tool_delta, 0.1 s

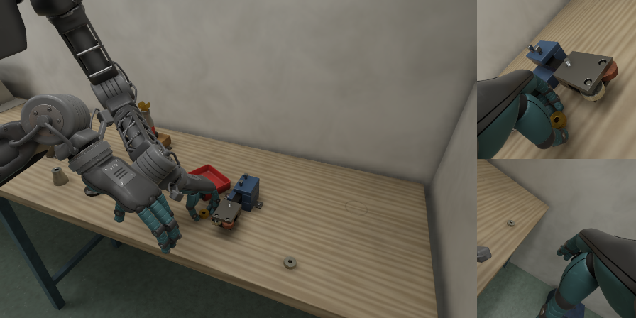R -164 397 383, 0 100 0, 92 0 -40, 96, tips 15 -12 123, 21 106 124, 4 106 125, -13 107 122. L -98 583 609, 1 100 -1, -75 0 -66, 30, tips 14 -25 124, 24 -70 125, 5 -70 125, -10 -43 56. Base. Camera 597, 0 56 83, 100 1 0

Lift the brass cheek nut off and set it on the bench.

R500500500 L500500501500500500511t501507500i500497500m500496500r500503507 B500500500
